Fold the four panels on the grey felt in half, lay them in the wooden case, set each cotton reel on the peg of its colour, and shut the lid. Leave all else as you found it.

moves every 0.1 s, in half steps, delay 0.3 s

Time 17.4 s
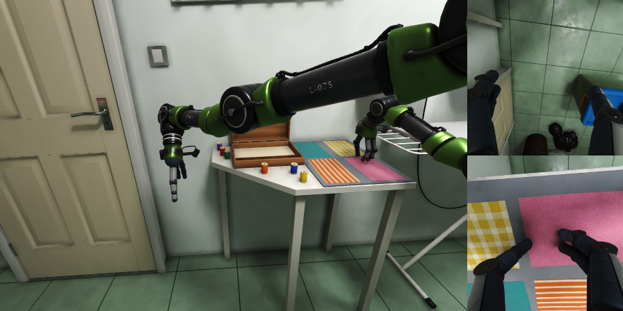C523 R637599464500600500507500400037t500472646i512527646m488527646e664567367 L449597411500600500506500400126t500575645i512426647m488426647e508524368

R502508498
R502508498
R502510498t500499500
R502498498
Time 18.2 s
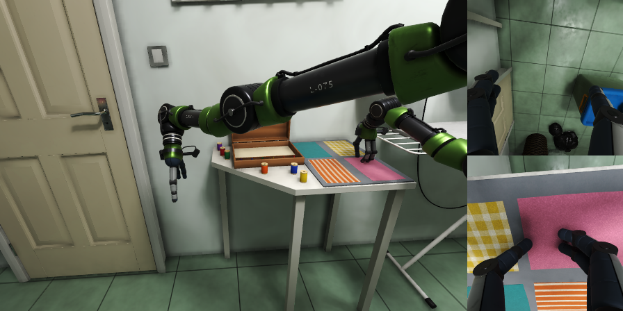C523 R637600464500600500507500400037t500472645i512527646m488527646e664567367 L449597411500600500506500400126t500575645i512426647m488426647e508524368

hold
R502500498
R502502498
R502504498
R502508498
hold
R502506498
hold
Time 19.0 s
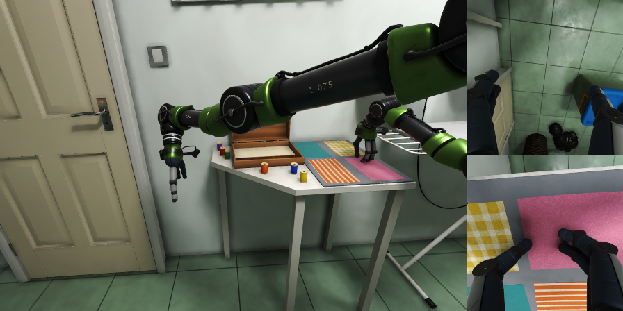C523 R637600464500600500507500400038t500472645i512527646m488527646e664567367 L449597411500600500506500400126t500575645i512426647m488426647e508524368

hold
hold
Ri500500501
Rt500499501m500500501
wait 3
Rt500502500i500498500m500498500
Rt500505500i500494500m500494500
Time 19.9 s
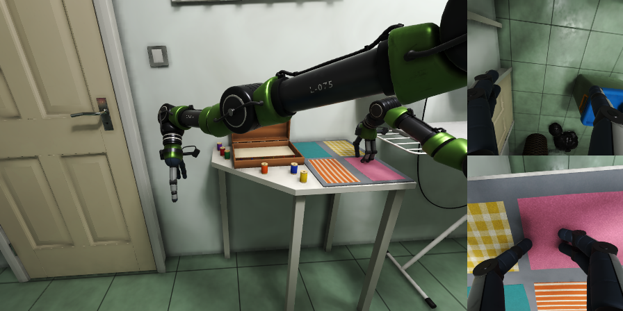C523 R637600464500600500507500400038t500472646i512527647m488527647e664567367 L449597411500600500506500400126t500575645i512426647m488426647e508524368

Rt500506500
R503506496
Rt500506500i500494500m500494500
Rt500506500i500494500m500494500
Rt500506500i500494500m500494500
Rt500506500i500494500m500494500
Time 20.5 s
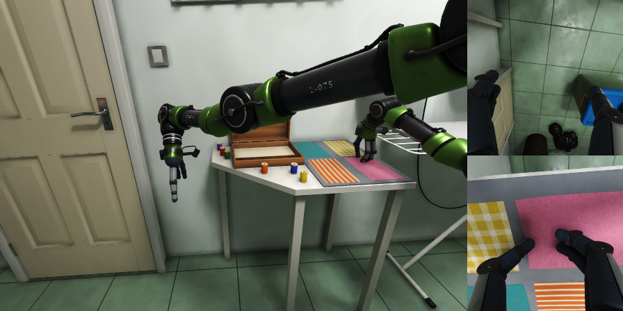C523 R637600464500600500507500400029t500477646i512523647m488523647e664567367 L449597411500600500506500400126t500575645i512426647m488426647e508524368

Rt500506500i500494500m500494500
Rt500506500i500494500m500494500
Rt500507499i500494499m500494499
R501506496t500507499i500494499m500494499
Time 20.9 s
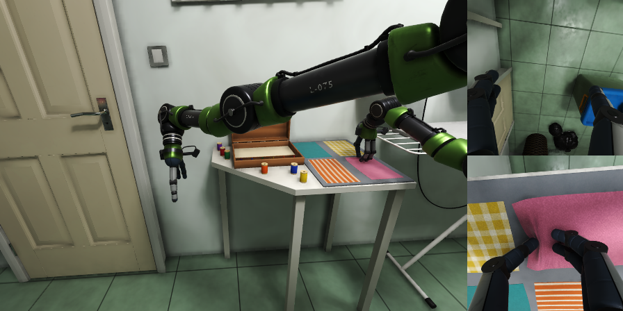C523 R637600464500600500507500400019t500481646i512517647m488518647e664567367 L449597411500600500506500400126t500575645i512426647m488426647e508524368

Rt500501500i500494500m500494500
Rt500499500i500495500m500495500
Ri500495500m500495500
Ri500494500m500494500
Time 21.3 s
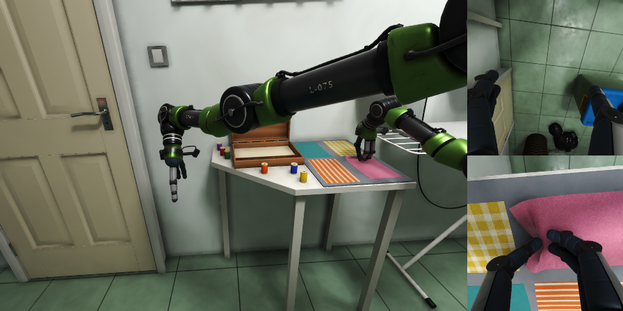C523 R637600465500600501507501400005t500488646i512510646m488510646e664567367 L449597411500600500506500400126t500575645i512426647m488426647e508524368

R502506498i500495500m500495500
Ri500495500m500494500
Rt500508497i500494497m500494497
Rt500520491i500486493m500486493
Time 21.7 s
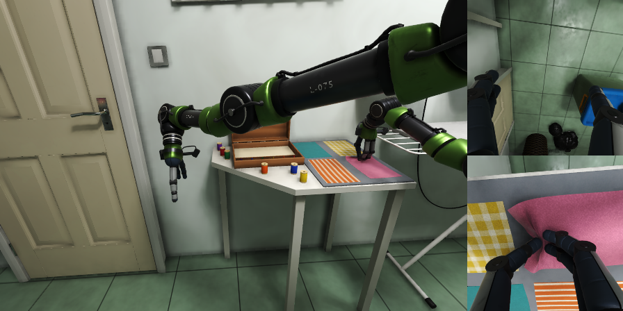C523 R637600464500600500507500400002t500487646i512505647m488506647e664567367 L449597411500600500506500400126t500575645i512426647m488426647e508524368

R502504498t500529483i500480487m500480487
Rt500528483i500480487m500480487
R503504496m500480488
hold
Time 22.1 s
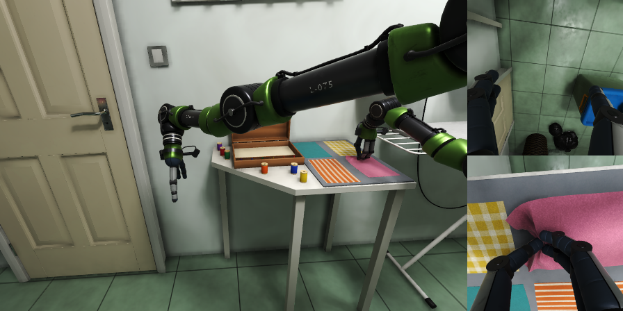C523 R637601464500600500507500400000t500489645i512501646m488501646e664567367 L449597411500600500506500400126t500575645i512426647m488426647e508524368

Rt500527484
R503506496
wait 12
R502496498500500500500
R503492496
R501480494502500498500
R501468492504500499500
R502460488506500499500
R502456484508500501500
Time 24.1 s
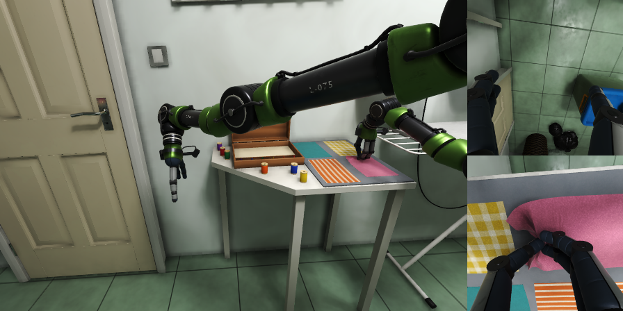C523 R637601464500600500507500400000t500490644i512501645m488501645e664567367 L449597411500600500506500400126t500575645i512426647m488426647e508524368

R503456482510500501500
R503458478510500501500
R504460472510500501500
R505462468512500500500
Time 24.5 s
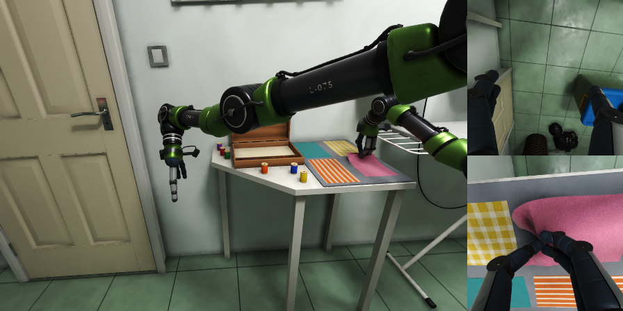C523 R637595463500600503507503400000t500490644i512501645m488501645e664568366 L449597411500600500506500400126t500575645i512426647m488426647e508524368

R505466464514500500500
R504472460514500500500
R504476460516500502500
R504480460514500502500
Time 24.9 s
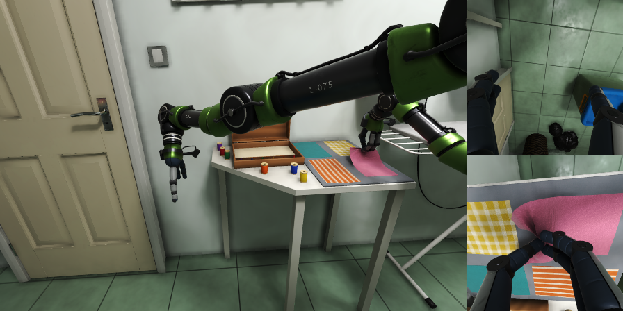C523 R637589460500600509507509401000t500490644i512501645m488501645e664570362 L449597411500600500506500400126t500575645i512426647m488426647e508524368

R503486466512500502500
R504490472510500501500
hold
R503498490
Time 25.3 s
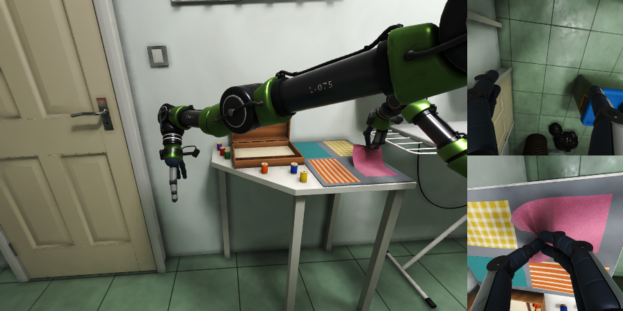C523 R637584454499598518507518402000t500490644i512501645m488501645e665574355 L449597411500600500506500400126t500575645i512426647m488426647e508524368

hold
hold
R501500494504500499500
R502500488508500499500
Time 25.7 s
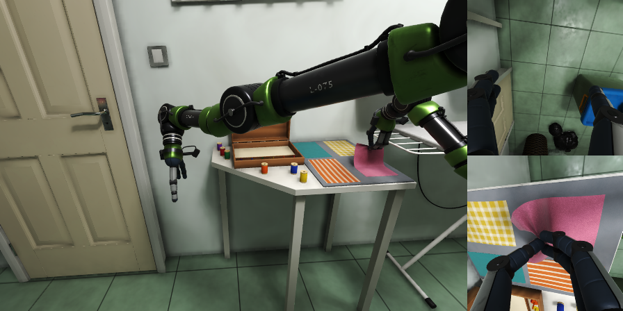C523 R638583450499598522506522403000t500490644i512501645m488501645e666577351 L449597411500600500506500400126t500575645i512426647m488426647e508524368

R501502478514500500500
R502506470520500501500
R503508466526500502500
R505512464530500502500
